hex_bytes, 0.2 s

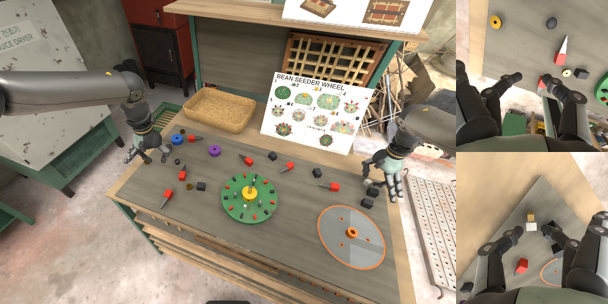R 567 668 456, 0 100 -1, 42 0 -91, 29, tips 0 -24 145, 23 99 133, 0 23 147, -23 102 129. L -270 584 485, -1 100 1, 100 1 -4, 34, tips 0 27 145, 23 -102 129, 0 -25 147, -23 -101 131. Base. Head 0 48. Camera 724, 0 75 67, 100 0 0

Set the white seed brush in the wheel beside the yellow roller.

8037FA883800800800D608008397FF8008008008007C17FF800800800800800800800800800BB3800800800800800800800800800800800800800800800800800
